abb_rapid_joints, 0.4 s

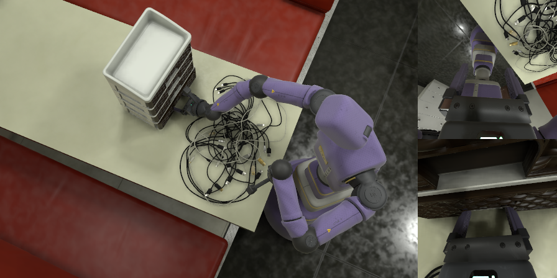R joints 68 49 -107 53 14 -45 -63, 470 -463 18, 55 -67 -50, -77 -63 0, 64. L joints 96 18 -72 113 99 -107 97, 278 -2 233, 0 0 -100, 0 -100 0, 68. Torso joints 388. Camera 561 243 1883, -8 -27 -96, -94 35 -2
T_ROB_R: MoveAbsJ [68.3,49.0,-106.9,52.9,13.9,-44.8,-62.5], vmax, fine, tool0;
T_ROB_R: g_MoveTo 63.7;
T_ROB_L: MoveAbsJ [96.0,18.1,-71.6,113.4,99.4,-106.6,97.0], vmax, fine, tool0;
T_ROB_L: g_MoveTo 68.0;
Set_torso [388.0];

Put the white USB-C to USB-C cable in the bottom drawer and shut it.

T_ROB_R: MoveAbsJ [69.2,56.9,-106.6,76.4,12.2,-58.9,-59.7], vmax, fine, tool0;
T_ROB_R: g_MoveTo 68.0;
T_ROB_L: MoveAbsJ [96.0,18.2,-71.6,113.8,99.5,-106.6,97.2], vmax, fine, tool0;
